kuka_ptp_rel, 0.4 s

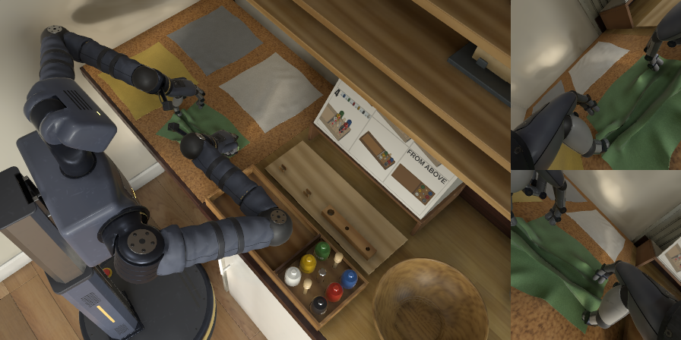R joints 72 16 -91 120 -146 90 -95, 429 54 16, 4 1 -100, 96 29 4, 63, tips 15 9 124, 24 86 126, 7 87 125, -10 40 66, -21 39 59. L joints 54 74 -66 139 42 -73 66, 427 247 36, 2 0 -100, -100 6 -2, 55, tips 15 -12 124, 24 -82 125, 6 -82 126, -10 -41 66, -21 -39 60. Torso joints 701. Base. Camera 67 -691 1332, 27 42 -87, 84 -55 0

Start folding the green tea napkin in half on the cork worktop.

R: PTP_REL {A1 -0.20, A2 0.08, A3 -0.31, A4 1.16, A5 -0.35, A6 0.77, A7 0.78}
R: GRIP(75.9)
R: SET_thumb({thumb_x 0.2, thumb_y -5.1, thumb_z 0.3})
R: SET_index({index_x 0.0, index_y 1.9, index_z 0.0})
R: SET_middle({middle_x 0.1, middle_y 2.0, middle_z -0.1})
L: PTP_REL {A1 0.95, A2 -1.50, A3 0.55, A4 -2.36, A5 0.94, A6 -0.43, A7 -1.72}
L: GRIP(57.7)
L: SET_thumb({thumb_x -0.1, thumb_y 1.3, thumb_z -0.2})
L: SET_index({index_x 0.0, index_y -1.3, index_z -0.1})
L: SET_middle({middle_x 0.0, middle_y -1.5, middle_z -0.1})
